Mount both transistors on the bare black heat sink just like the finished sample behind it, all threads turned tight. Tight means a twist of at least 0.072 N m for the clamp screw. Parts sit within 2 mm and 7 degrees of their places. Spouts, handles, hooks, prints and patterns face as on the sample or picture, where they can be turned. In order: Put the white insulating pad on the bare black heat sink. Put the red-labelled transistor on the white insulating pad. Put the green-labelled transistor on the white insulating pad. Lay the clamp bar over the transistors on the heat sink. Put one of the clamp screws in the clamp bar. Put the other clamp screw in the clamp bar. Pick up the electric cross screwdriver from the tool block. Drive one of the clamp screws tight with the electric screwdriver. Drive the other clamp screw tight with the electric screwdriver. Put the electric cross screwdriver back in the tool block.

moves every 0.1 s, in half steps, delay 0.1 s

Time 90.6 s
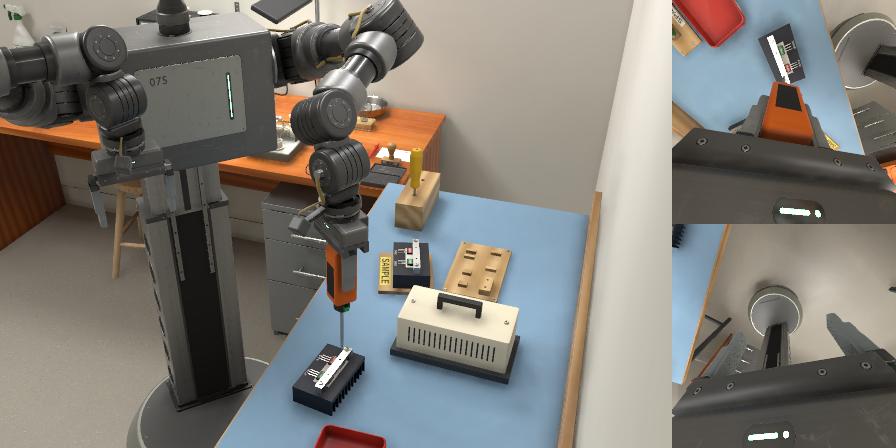C531 R411655518500600500410500457110e360579485 L502674495500600499455501589042e523584551

L499510507
L500508503
L502504501
hold
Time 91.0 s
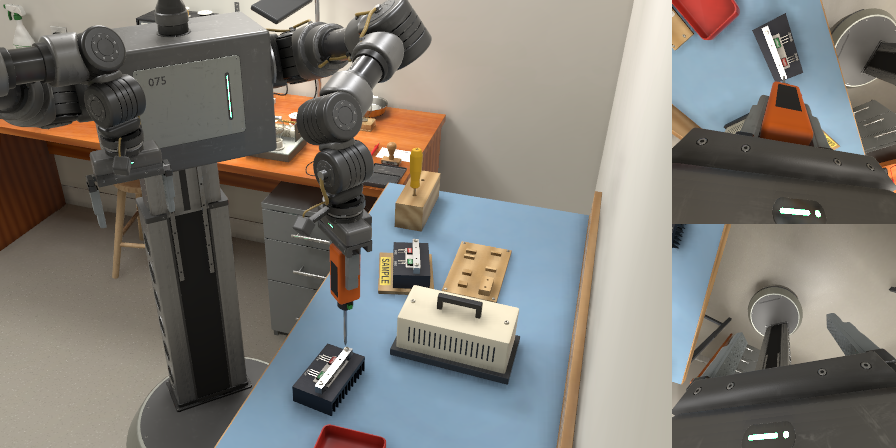C531 R411656517500600500410500457110e360579485 L503677498500600500455500589042e525585552

hold
hold
hold
hold
L500502500
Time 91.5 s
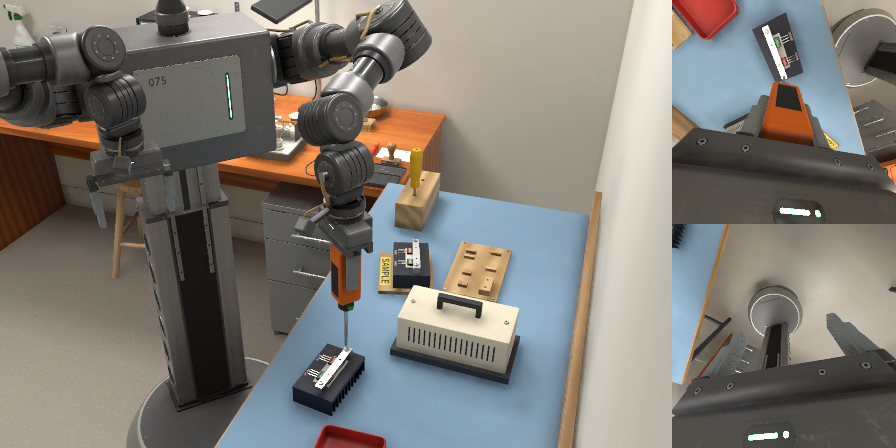C531 R411656517500600500410500457110e360579485 L503677498500600500455500589042e526585552

L500504500
L500506500
L500506500500502500500
L500510500
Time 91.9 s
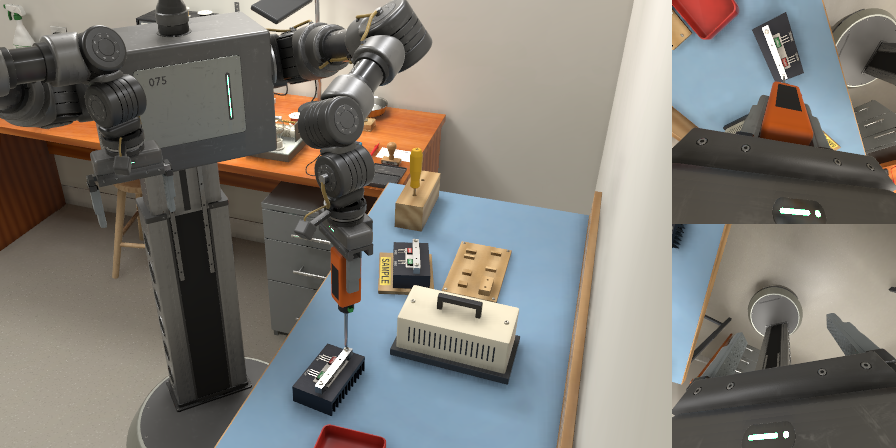C531 R411656517500600500410500457110e360579485 L503678497500600500455500589042e526586551

L499512502
L499514502
hold
L501514498502502501500
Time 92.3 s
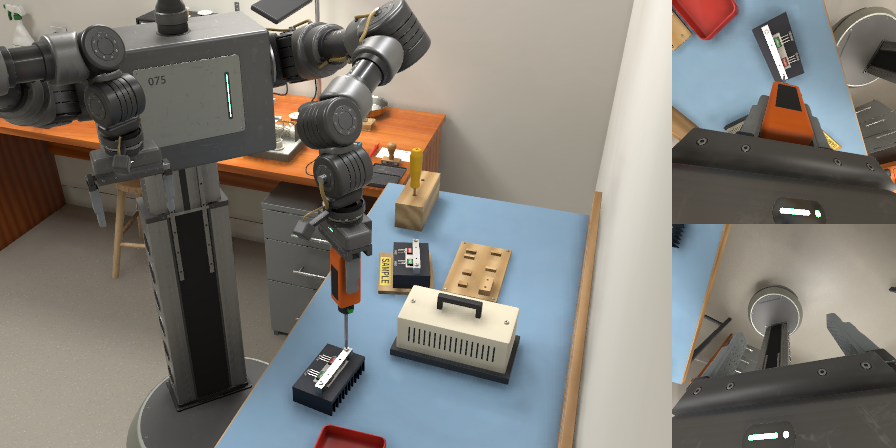C531 R411655518500600500410500457110e360579485 L503678498501600499455501589042e525586551

hold
L500514500
hold
L500514500499502502500
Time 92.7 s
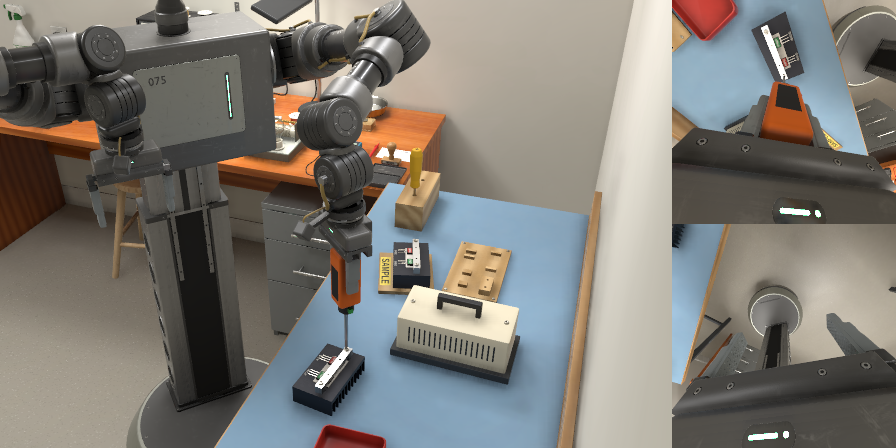C531 R411656518500600500410500457110e360579485 L503679497501600500456501590042e525586551

hold
hold
hold
L500514500502502501500
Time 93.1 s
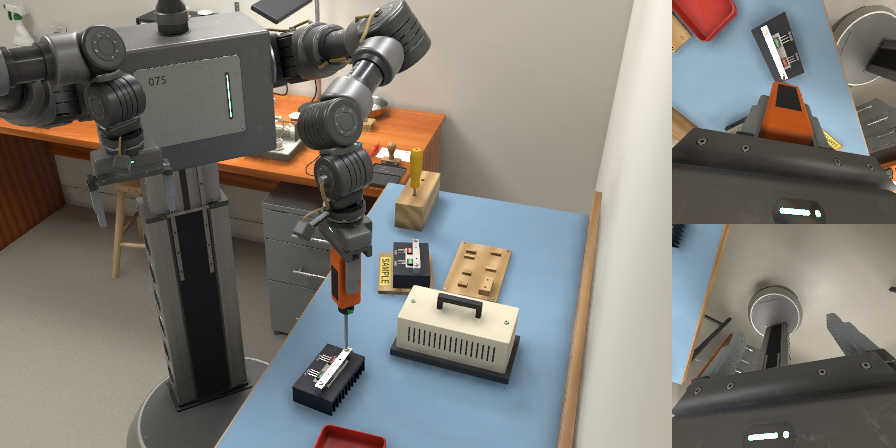C531 R411655518500600500410500457110e360579485 L503679497501600499456501590042e525586551

hold
L500512500
hold
L500510500499502502500
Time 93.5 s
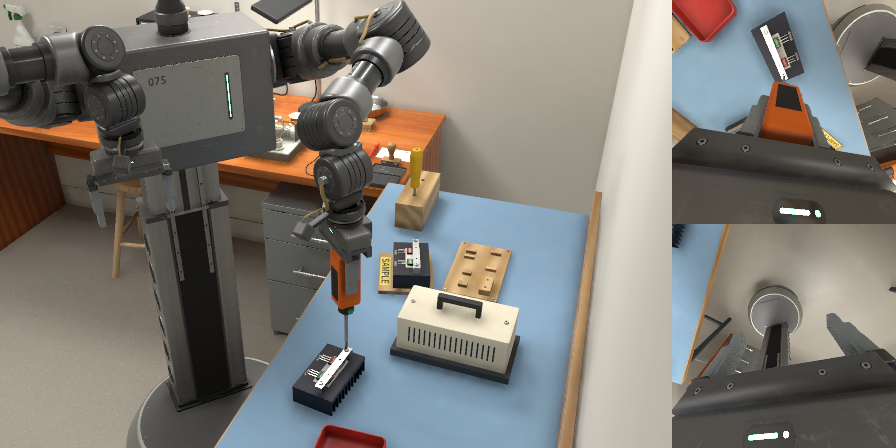C531 R411656518500600500410500457110e360579485 L503679497501600500457501590042e525586551

hold
L500508500
hold
L500506500502502501500
